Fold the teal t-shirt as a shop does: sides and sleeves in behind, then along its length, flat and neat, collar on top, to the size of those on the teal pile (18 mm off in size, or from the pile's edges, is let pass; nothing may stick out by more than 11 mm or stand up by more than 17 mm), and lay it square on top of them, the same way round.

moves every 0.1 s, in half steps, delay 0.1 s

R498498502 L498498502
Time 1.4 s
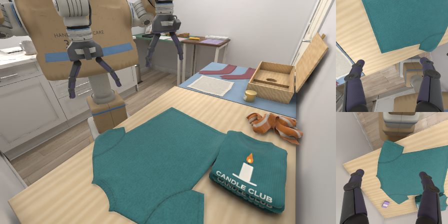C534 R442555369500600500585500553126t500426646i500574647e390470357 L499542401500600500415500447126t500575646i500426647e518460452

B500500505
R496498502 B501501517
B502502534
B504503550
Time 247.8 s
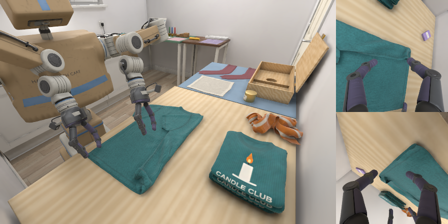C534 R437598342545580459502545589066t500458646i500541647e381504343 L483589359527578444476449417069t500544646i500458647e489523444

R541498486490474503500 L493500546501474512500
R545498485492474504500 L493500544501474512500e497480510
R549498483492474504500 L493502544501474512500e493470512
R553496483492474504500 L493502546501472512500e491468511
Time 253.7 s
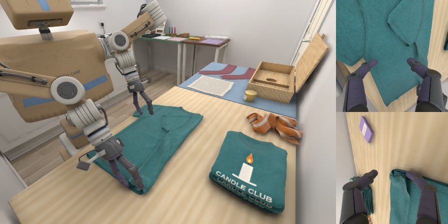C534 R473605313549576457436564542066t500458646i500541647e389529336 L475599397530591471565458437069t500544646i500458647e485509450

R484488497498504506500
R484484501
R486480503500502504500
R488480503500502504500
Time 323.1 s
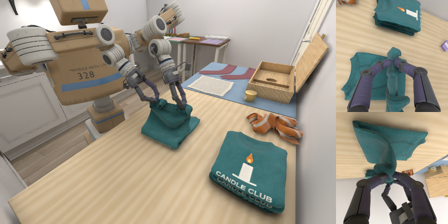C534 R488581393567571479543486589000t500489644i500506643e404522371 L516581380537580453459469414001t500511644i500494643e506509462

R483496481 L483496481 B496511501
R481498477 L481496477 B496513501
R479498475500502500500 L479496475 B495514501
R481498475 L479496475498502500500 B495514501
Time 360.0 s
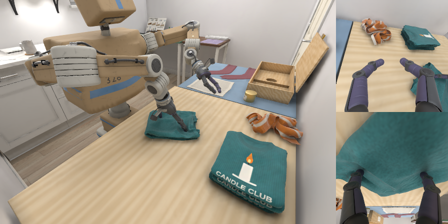C534 R504610390524594525429500571126t500425646i500575646e446528341 L560587423548550428432469434036t500527646i500474646e540532526

R493500486498524500500i500497501
R495500490500518500500
R494500492500512500500
hold
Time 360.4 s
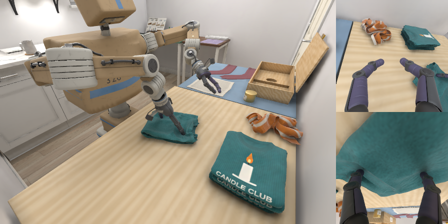C534 R504611388527594521439500579126t500425646i500575646e445529339 L560587423548550428432469434036t500527646i500474646e540532526

hold
Ri500497502
Ri500496502
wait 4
R498500496500504498500i500496502
R496500494500508498500
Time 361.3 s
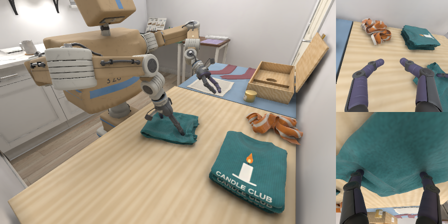C534 R504610388527594520440500580126t500426646i500575646e445529339 L560587423548550428432469434036t500527646i500474646e540532526

R495500490500514500500i500495502
R493500486500522500500
R493500484500528500500
R491500481498532500500
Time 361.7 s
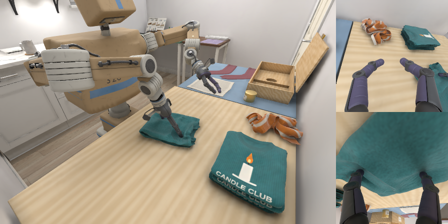C534 R503610385530594517452500588126t500426646i500574647e444529337 L560587423548550428432469434036t500527646i500474646e540532526

R491500477498534500500
R491500475498536500500
R491500477500536500500i500496501
R491498477500536500500
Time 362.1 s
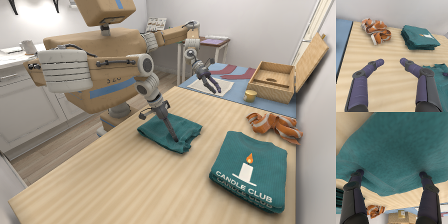C534 R502610380533594509475500597126t500426646i500574647e443529337 L560587423548550428432469434036t500527646i500474646e540532526

R493500478500536500500
R491500475498536500500t500499500
R491500477498534500500
R493500476498536500500i500498501
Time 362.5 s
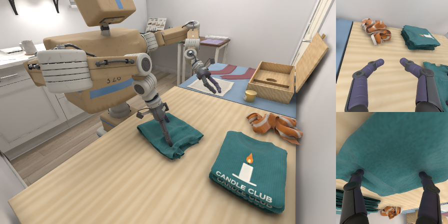C534 R500610376534594500500500600126t500425646i500573647e443529337 L560587423548550428432469434036t500527646i500474646e540532526

R493500476500536500500
R493500476500536500500t500501500
R493500476498536500500
R493500476498536500500
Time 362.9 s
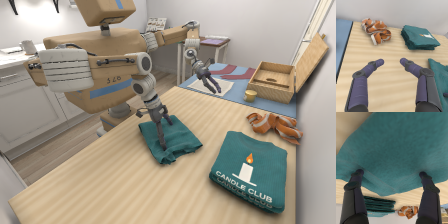C534 R500610370533594492525500597126t500426646i500574647e444528338 L560587423548550428432469434036t500527646i500474646e540532526

R495500476500536500500
R495500476500536500500
R493500476500536500500
R493500476500536500500
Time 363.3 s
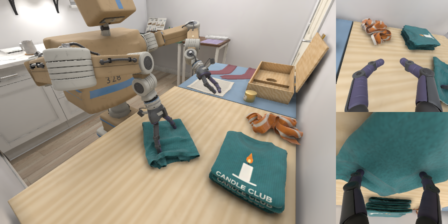C534 R499610366531594484548499588126t500426646i500574647e445528339 L560587423548550428432469434036t500527646i500474646e540532526

R496500474498536502500
R496500474498536502500i500498501
R496500474500536500500
R496500474500536500500
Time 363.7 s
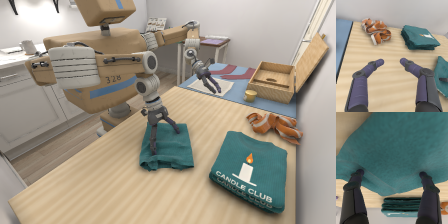C534 R498610360525594477569500573126t500426646i500574647e447528341 L560587423548550428432469434036t500527646i500474646e540532526

R496500474500536500500t500499500
R496500474500538500500
R495500476500536500500
R496500474498534500500
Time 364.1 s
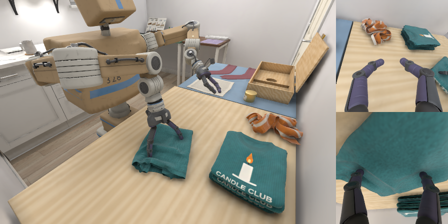C534 R498610355519594471585499553126t500425646i500574647e448529342 L560587423548550428432469434036t500527646i500474646e540532526

R498500474498534500500
R497500476500532500500
R497498482500526500500
R497500486500518500500
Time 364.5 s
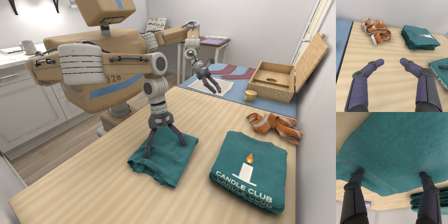C534 R498610350512594468594499534126t500425646i500574647e449528345 L560587423548550428432469434036t500527646i500474646e540532526

R497500490500512500500
hold
R496498498500504500500t500501500
hold
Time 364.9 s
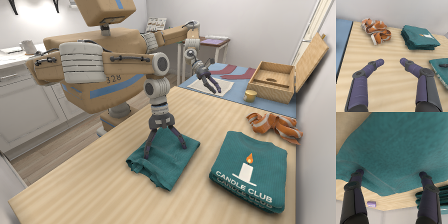C534 R498610349510594467596499528126t500425646i500574647e450527345 L560587423548550428432469434036t500527646i500474646e540532526

hold
R498500500
Re504492508
R498498500 L496496498
R498494500i500498500
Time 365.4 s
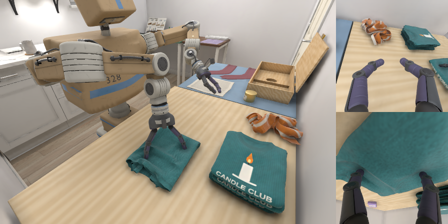C534 R498610349510594467596499528126t500426646i500574647e450526346 L560587422548550428432469434036t500527646i500474646e540532526

R498490500t500500499e501486510 L494498494
R496486500i500499500e499480510 L492498492
R496482500t500499500e499480510 L492496492
R496478500500498500500t500512501i500488500e499480510 L491496487
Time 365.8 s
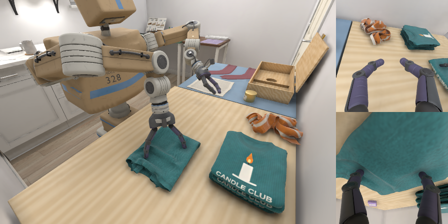C534 R498608349510594467596499528126t500426645i500572647e449522347 L560587421548550428432469434036t500527646i500474646e541532524

R498478502498496500500t500514501e498482508 L487500483500502498500
R498478502498494500500t500512500i500490499e497480510 L485500481
R498478502496492498500t500507499i500490499e495476510 L485500481500502498500
R496480502496490498500t500505500i500489500e496480508 L485500479500502498500
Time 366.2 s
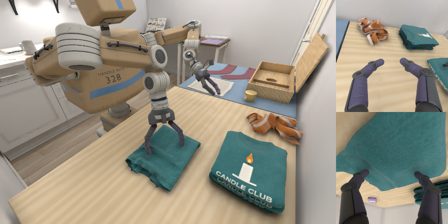C534 R498604349511594466595500531103t500440646i500559647e448517349 L558588418548550427431470434036t500527646i500474646e542531519

R496484502494488498500t500505500i500488500e496480508 L483502477502502498500
R496488504494486498500t500506500i500488500e495480510 L483502477502502498500
R496490504494484498500t500508500i500488500e496484508 L483500477500502496500
R496492506494484498500t500508500i500488500e496486508 L481502475500504496500
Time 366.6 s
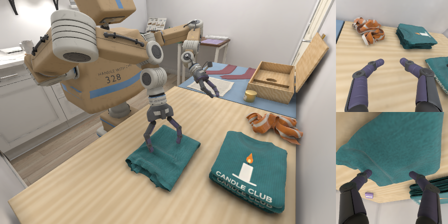C534 R498602350516592464592500540081t500447646i500545647e446513350 L555589413547550427430471435036t500527646i500474646e543530513

R496494508494484498500t500508500i500488500e497486510 L482502473
R497494512494484498500t500508500i500488500e499486512 L482502473500502498500
R497494516494484498500t500508500i500494500e501486516 L480502471500502498500
R495494518494486498500t500510500i500495500e503488516 L480504469500502498500
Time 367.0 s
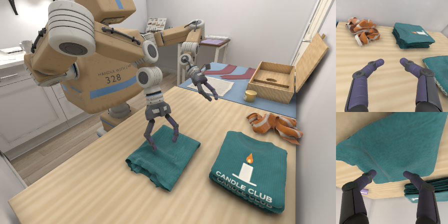C534 R498601352522590462586500550057t500457646i500531647e446509352 L552590408547549426428473436036t500527646i500474646e544530505

R497496520494486498500t500512500i500496500 L478506467500502498500
R499494522494484498500t500512500 L476506464500502498500
R497496524492484498500t500509498i500484496 L472508460502504496500
R497496524492484498500t500504500i500499500 L472506458
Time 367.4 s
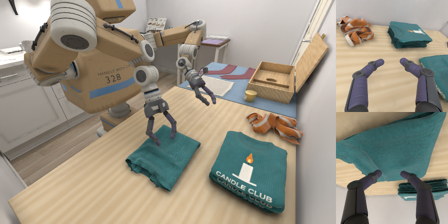C534 R498600356528588460580502560038t500471646i500526647e446507356 L548592400546549426426474437036t500527646i500474646e544530494

R499496524494484498500 L472508458500502498500
R499496524494484498500 L471510456500502498500
R499496524494486498500 L471510456500502498500
R497498524494484498500 L469510456500504498500
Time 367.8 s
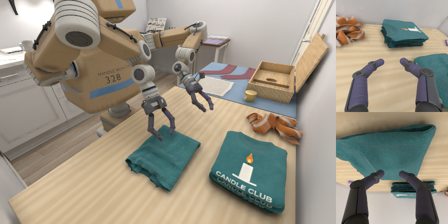C534 R498600361534585459573504568035t500474646i500525646e448507359 L542594391545548425425476439036t500527646i500474646e542531482

R499498522494484496500 L470510458
R499498522494484496500 L472510458500502496500e481508447
R499498522492484498500 L472510458502502496500
R497500520492484498500 L472510462
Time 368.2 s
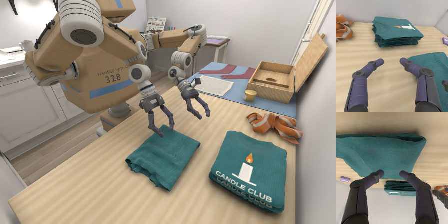C534 R498600366540582460565505576035t500474646i500526647e449506362 L537597382545548424423477440036t500527646i500474646e538533471

R499502522494486498500 L474510466500502498500
R499502522494486498500 L476508468500504498500
R499504522494484498500 L476508468500504498500
R499504522494484498500 L476508470500502498500
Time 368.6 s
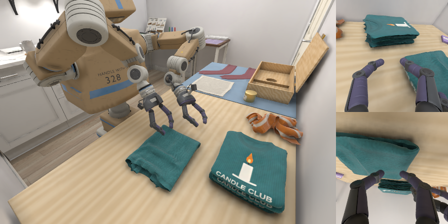C534 R499600370546580460556508582035t500474646i500526647e450507365 L532600375544548424422479441036t500527646i500474646e535536464

R499506522494484498500e507502516 L478508471500502496500
R499506522492484498500e511508519 L478508473
R499508522492484498500e513516511 L477508475500504498500
R499508520494486498500e514520505 L479508477500504498500
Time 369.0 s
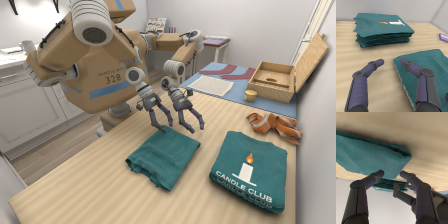C534 R499602374551577462547512588035t500474646i500526647e453508369 L528602368544547423421480442036t500527646i500474646e531539458

R499506518494486498500e512520501 L481508479
R499506516496488498500e510520499 L483506483500502498500
R497504514496490498500e508518496 L487504487500502498500
R497502510496492498500e508518492 L490500491
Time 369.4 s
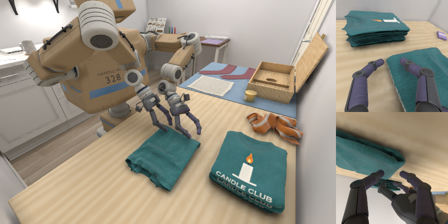C534 R499604378556575465538514591035t500474646i500526647e455512370 L524604364543547423419482444036t500527646i500474646e529540454

R500500506e507518488 L492498494
Re505514488 L494498498
R498498502500498500500
hold
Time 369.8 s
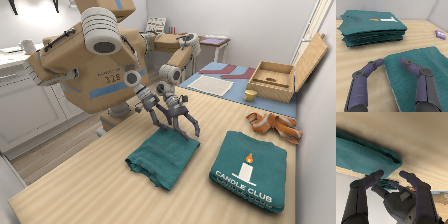C534 R500604379557574465536516592035t500474646i500526647e456514369 L523605363543547423419482444036t500527646i500474646e528541453

hold
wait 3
R500498502 L500496502
hold
hold
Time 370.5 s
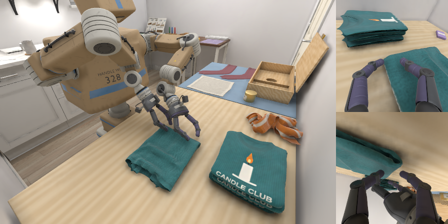C534 R500605379558574466535516592035t500474646i500526647e456514369 L524605363543547423419482444036t500527646i500474646e528540453

hold
R498500502 L498500502
R498502502 L498504502
R498506502 L498508502
R496510502500502498500 L498512500
R496514502 L498514500500500498500
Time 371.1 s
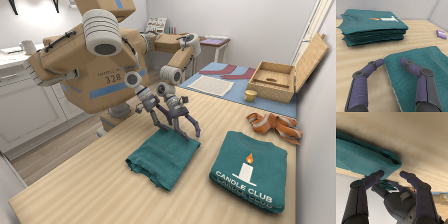C534 R500606379558574466535515592035t500474646i500526647e457516369 L524606363543546423419482444036t500527646i500474646e528541453

R498514502e508526492 L498514502
R498514502e509530487 L496514502
R496512500e507526488 L498514502
R496508500e504518494 L498508502500502500500
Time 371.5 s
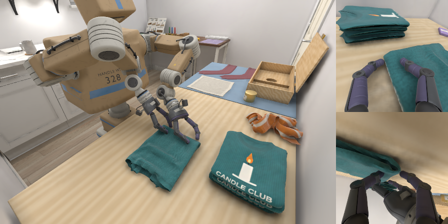C534 R500609379558574465536515592035t500474646i500526647e458521369 L523610363543546423419482444036t500527646i500474646e527543452

R498506502e504516498 L498506502
hold
hold
hold
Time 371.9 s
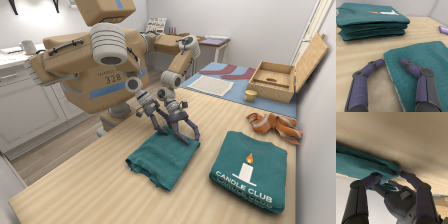C534 R500611379558574465536515592035t500474646i500526647e459522369 L523611363542546422418482445036t500527646i500474646e527543452

Rt500499500
R498498500 L498498500
R498500500 L498500500
R496502502 L498502500
R496502502 L498502502
L498502502
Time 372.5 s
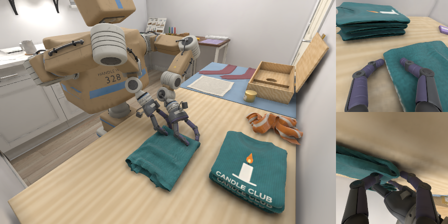C534 R499611379558574465536515592036t500473646i500526647e459523369 L523612363542546422418482445036t500527646i500474646e527543452

R498502502
L498502500
Rt500502500i500499500 Lt500498500i500501500
R496500498t500504499i500495499 L496500500t500496499i500504499
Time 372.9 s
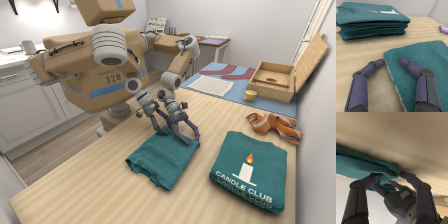C534 R499612379558573465536515592035t500473646i500525646e459523369 L524612363543546422418483445036t500527646i500474646e527543452

R494500496t500510497i500487496 L494500498t500490497i500514496
R494500496t500517495i500477492 L492500498t500483494i500525491
R496498498t500524490i500468485 L494498498t500475490i500534484
R496498498t500523490i500471485 L494498500t500478491i500528486
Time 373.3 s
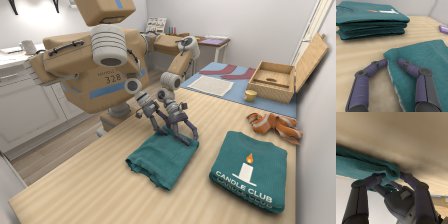C534 R499612378558574465536515592008t500485643i500509641e459523368 L523612362542546422418482445007t500515642i500491641e526544451

R496500498t500517493i500481491 L496500500t500483493i500520491
R496500498t500514495i500483493 L496500500t500484494
R496500498 L494500498
R496500496t500518492i500477489 Lt500481491i500525487
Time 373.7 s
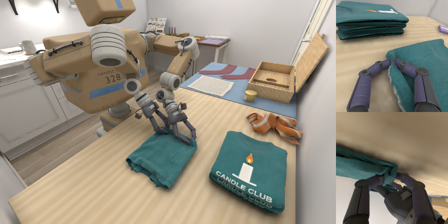C534 R499612378558574465536515592003t500487643i500507642e459523367 L522612362543546422418482445004t500512643i500492642e526544451

R496500496t500519491i500477487 L494500498t500480490i500526486
R494500496t500522489i500473484 L494500498t500479489i500528484
R494500496i500472483 L494500496
R496500494 L492500496t500478489
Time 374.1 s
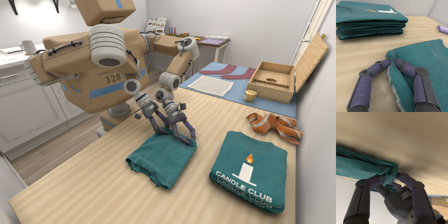C534 R498612377558574465536515592002t500488644i500507642e459523366 L522612361543546422419482445003t500511643i500492642e526545450

R496502494t500522488
L494500498
R496500498 L494500498i500529483
Lt500478488
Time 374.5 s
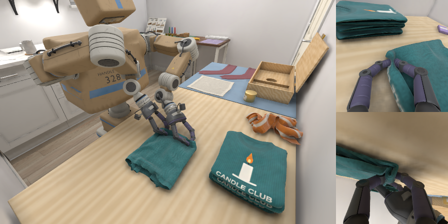C534 R498612376558574465536515592002t500489644i500507642e458523366 L521612361543546422419482445003t500511644i500492643e525545450

hold
hold
L496502500
R496502498
hold
L496500500
R498500500
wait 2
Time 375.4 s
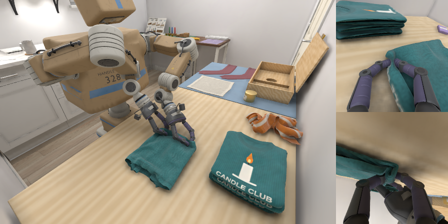C534 R498612376558574465536515592002t500489644i500507642e458523366 L521612361543546422419482445003t500511644i500492643e525545450

L498498500
R496496498e496488504 L498496500
R496492498e494478508 L498492500
R498486500e494478508 L496486500
R498480500e492476504 L496478500
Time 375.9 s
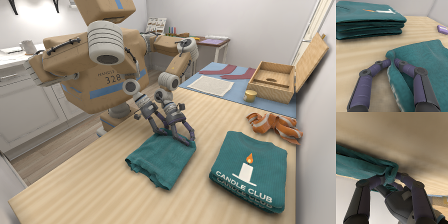C534 R498611376558574465536515592002t500488644i500507642e457519367 L521612361542546422418482445003t500511644i500492643e525545450

R498476500e490476503 L498474500
R498472500e486470501 L498472500
R498470500e484468501 L498468498500498500500
R496468500e482466499 L498466498
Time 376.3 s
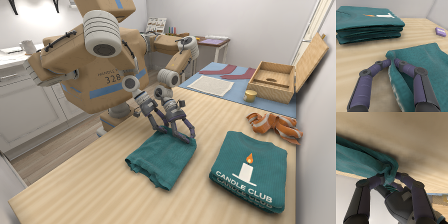C534 R498606376558574465536515592002t500488644i500507642e455512369 L520607360543546422418482445003t500511644i500492643e526543450

R496468500e480468499 L498466500
R496468500e478464501 L496466500
R498468500e478468495 L498466498
R498466500502498498500e479474487 L498466498
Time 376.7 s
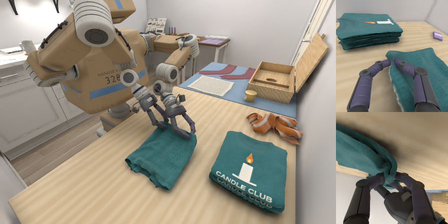C534 R497600375558574465536515592002t500488644i500507642e450505369 L520600360543547423419483444003t500511644i500492643e526540451

R496466500 L498466500
R496464498504500498500 L496464500
R496466498504500498500 L496464500500500502500
R498464498504498496500 L496464498
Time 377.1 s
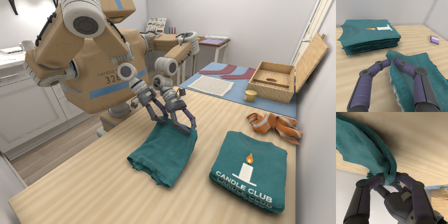C534 R497593375559574467536512593002t500488644i500507642e445500366 L520594359543547423419482444003t500511644i500492643e526537451

R498464498504498496500 L496464498
R496464498504498496500 L496464498
R496464500504498496500 L496462498
R496464498504498496500 L496464498498500500500
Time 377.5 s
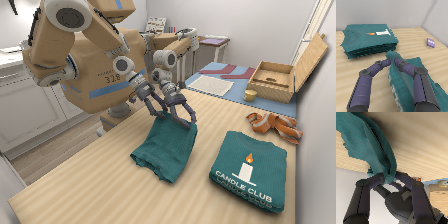C534 R497586374561573471534509594002t500489644i500507642e440496361 L520587358543547423419482444003t500511644i500492643e525533451

R496466498504500496500 L496466500
R496472498504500496500 L498470500
R498476500 L498476500
R498482502502498498500 L498484500
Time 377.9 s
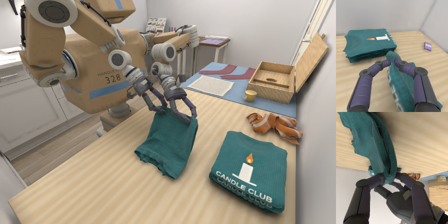C534 R496580373564572473534505594002t500489644i500507642e435494357 L519580358543546422419481445003t500511644i500492643e525530452

R498488502 L498488502
R498494502502500500500
hold
hold
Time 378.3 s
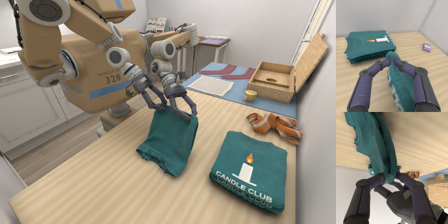C534 R496579373564573475533503594002t500489644i500507642e433493356 L519579358543546422419481444003t500511644i500492643e524529451

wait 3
R498496502 L498496502
R498494502 L498494502
R500490502 L498490502
R500486502 L498486502
R498482502502500498500 L500482502
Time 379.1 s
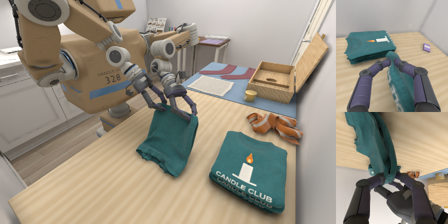C534 R497578373564573475533503594002t500489644i500507642e432493355 L519578358543546422419481444003t500511644i500492643e524528452

R498480502 L500480502498500502500
R498476502 L500476502
R500474502502498498500e481492491 L498472502
R500470500 L498470502
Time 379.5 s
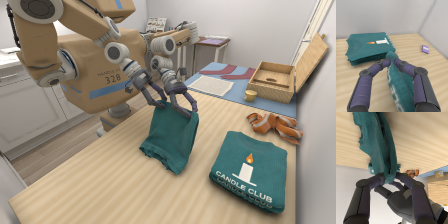C534 R497573373565572476533502594002t500489644i500507642e429491354 L520574357542546422419480445003t500511644i500492643e524526452

R500470500502498498500 L498470502
R500470500504500496500 L500470502498500500500
R500470500504500496500 L502470500
R500470500502498498500 L502470500
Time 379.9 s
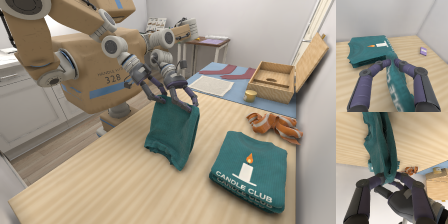C534 R497568373566572478533499595002t500489644i500507642e424489351 L520568357542546422419480445003t500511644i500492643e524523453

R502470500502498498500 L502470500
R502472500504498496500 L500470502
R500472500504500496500 L500470502498500502500
R500474500504500498500 L502474500
